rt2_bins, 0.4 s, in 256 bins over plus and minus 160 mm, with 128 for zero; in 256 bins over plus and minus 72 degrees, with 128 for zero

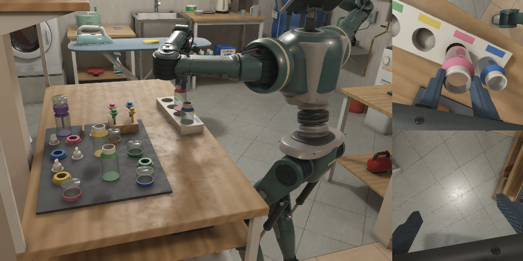R 346 -436 350, 0 0 -100, 0 100 0, 110. L 428 243 170, 1 0 -100, -98 19 -1, 37. Base. Camera -602 1170 639, 64 -63 -44, -69 -72 3

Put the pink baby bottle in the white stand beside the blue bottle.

0 128 128 128 128 128 128 0 128 128 125 128 128 128 189 128 128 128
